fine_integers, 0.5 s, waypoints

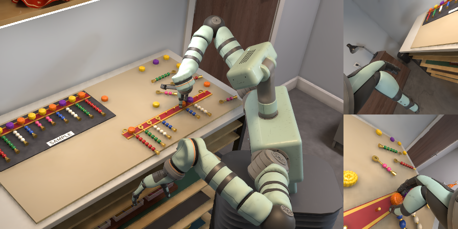R 379 -310 35, 0 0 -100, -24 -97 0, 38, tips 12 14 105, 18 65 106, 4 64 105. L 476 373 182, 0 0 -100, -96 -29 0, 81, tips 13 10 103, 18 -89 104, 3 -90 105. Base. Camera 485 1325 1227, -3 -79 -61, -100 -3 9
37853,-31017,3539,31151,-3858,-74,3837,1225,1352,10460,1766,6473,10572,388,6423,10525,47556,37331,18170,-25261,18670,-33,8060,1272,1029,10332,1783,-8901,10427,341,-8950,10525,0,0,0

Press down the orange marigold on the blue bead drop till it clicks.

37824,-31037,3499,31159,-3880,-68,1766,1239,2333,10466,1763,5104,10578,377,5421,10526,47555,37334,18141,-25263,18672,-25,8060,1271,1029,10332,1784,-8901,10427,341,-8950,10525,0,7,3
